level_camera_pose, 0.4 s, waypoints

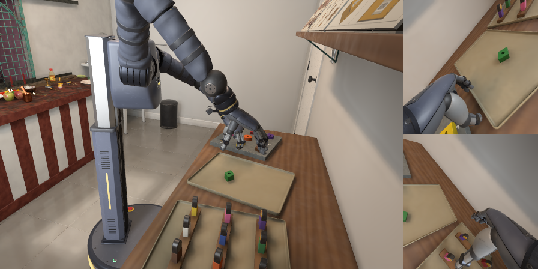R 143 335 715, 0 100 0, 100 0 6, 96, tips 15 -12 123, 21 106 124, 4 106 125, -13 107 122, -28 104 102. L 174 524 1136, -1 100 0, -76 -1 66, 61, tips 15 -9 124, 23 -84 125, 6 -84 125, -10 -40 66, -22 -39 60. Base. Camera 597, 2 39 92, 100 -5 0
R536584429500600500600500506096t500500500i500500500m500500500r500500500l500500500 L543631534499600500424499566061t500500500i500500500m500500500r500500500l500500500 B500500500

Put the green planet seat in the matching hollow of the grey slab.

L538633494499600500432500574061t500501500l501499499
